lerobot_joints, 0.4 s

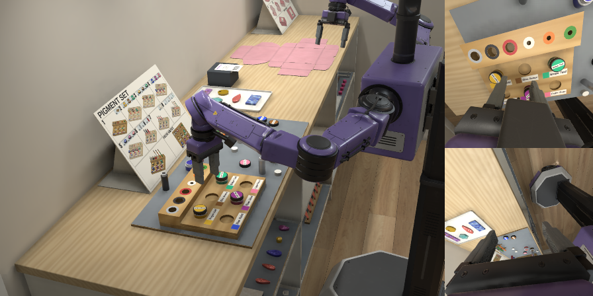R joints 138 89 68 105 70 134 69, 401 -393 236, 2 39 -92, -100 6 0, 94. L joints 102 84 87 97 -46 -122 40, 460 489 120, 1 0 -100, -25 -97 -1, 49. Torso joints 668. Base. Camera -207 1497 885, 45 -75 -49, -87 -49 -6
{"right_j1.pos": 138.2, "right_j2.pos": 88.9, "right_j3.pos": 68.3, "right_j4.pos": 104.6, "right_j5.pos": 70.5, "right_j6.pos": 134.0, "right_j7.pos": 69.0, "right_grip.pos": 100, "left_j1.pos": 102.4, "left_j2.pos": 84.1, "left_j3.pos": 86.8, "left_j4.pos": 96.6, "left_j5.pos": -46.1, "left_j6.pos": -121.9, "left_j7.pos": 39.9, "left_grip.pos": 52, "t1.pos": 668.1, "forward.pos": 0.0, "left.pos": 0.0, "turn_left.pos": 0.0}

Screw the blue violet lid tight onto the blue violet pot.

{"right_j1.pos": 138.2, "right_j2.pos": 88.9, "right_j3.pos": 68.3, "right_j4.pos": 104.6, "right_j5.pos": 70.5, "right_j6.pos": 133.9, "right_j7.pos": 69.0, "right_grip.pos": 100, "left_j1.pos": 99.7, "left_j2.pos": 71.4, "left_j3.pos": 90.3, "left_j4.pos": 104.1, "left_j5.pos": -42.6, "left_j6.pos": -121.8, "left_j7.pos": 68.5, "left_grip.pos": 52, "t1.pos": 668.5, "forward.pos": 0.0, "left.pos": 0.0, "turn_left.pos": 0.0}
